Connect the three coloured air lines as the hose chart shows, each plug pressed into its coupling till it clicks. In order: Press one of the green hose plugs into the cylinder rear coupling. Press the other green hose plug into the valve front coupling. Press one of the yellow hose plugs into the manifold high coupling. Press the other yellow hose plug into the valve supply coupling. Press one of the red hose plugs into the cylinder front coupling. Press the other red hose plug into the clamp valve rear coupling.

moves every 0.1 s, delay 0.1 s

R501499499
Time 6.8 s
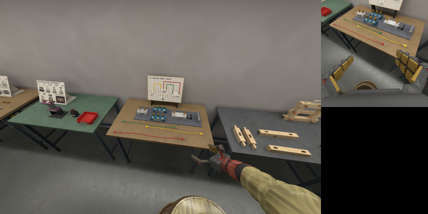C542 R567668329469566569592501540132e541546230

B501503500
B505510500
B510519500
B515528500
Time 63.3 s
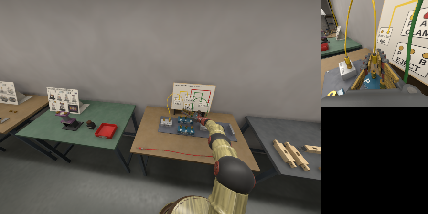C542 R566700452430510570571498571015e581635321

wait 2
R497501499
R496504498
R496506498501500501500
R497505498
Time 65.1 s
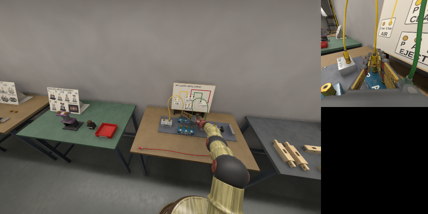C542 R564711454429509570570497571016e582644326

R499507498498500499500e501502503
R499502498
R499500498499500500500
R499499498
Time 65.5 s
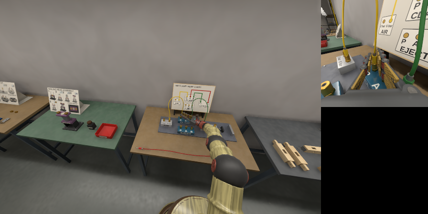C542 R565712453429509570570497571015e582644325

R499498498
hold
R499497498
hold
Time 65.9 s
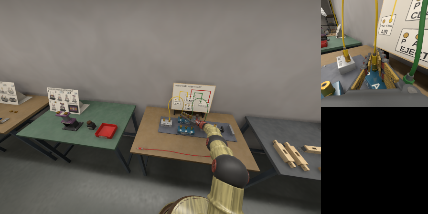C542 R564712452429509570570497571015e582644324

hold
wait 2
R499497498500500500510
R499497498500500500508
hold
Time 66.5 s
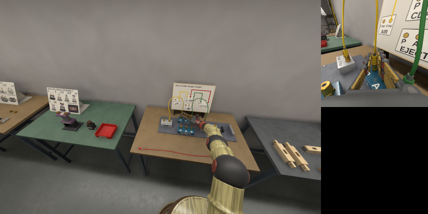C542 R564712452429509570570497571015e582643324

hold
hold
hold
hold
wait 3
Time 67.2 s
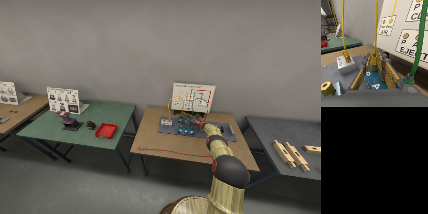C542 R564712452429509570570497571024e582643324

R501499498
R509496490
R518492480499500500516
R524486469497498498500
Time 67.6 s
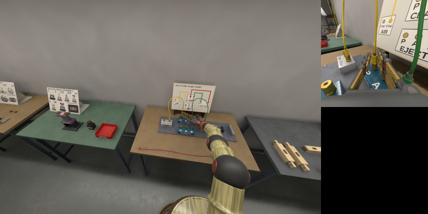C542 R567712449430509570571498571024e584640321

R524480463494495494500
R518476460489492490500
R511473460486489487500
R506473459485488485500
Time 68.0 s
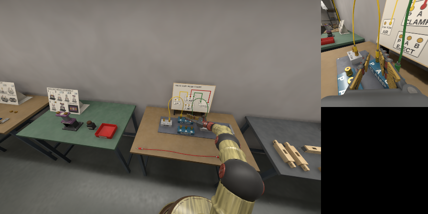C542 R575705436427521565566499575033e587626316

R505475457485489484500
R504478454486489483500
R503481451486489482500e490461482
R502486449487489482500
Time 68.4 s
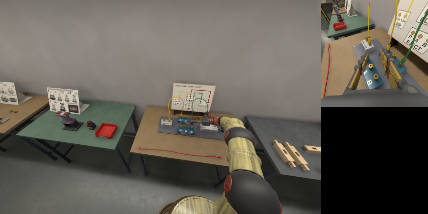C542 R578695417427549547555503583040e586602308

R501491447487489482500
R500496447488489481500
R499500447489489480500
R498504446491489480500
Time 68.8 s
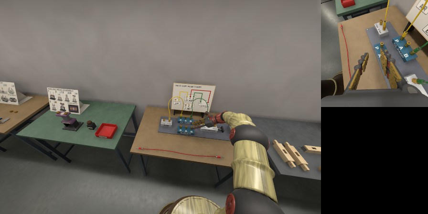C542 R579692392441577523542505590040e577583295

R499505446492489480500
R500506446493489480500
R501507446494489480500e477483475
R502508447495488480500e478487472
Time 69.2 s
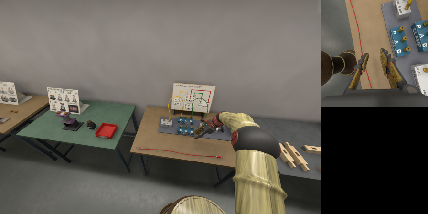C542 R578695372460591509532505595040e570574286

R503511448496488481500
R505518452497488481500
R506526457499488482500
R506533463500487483500
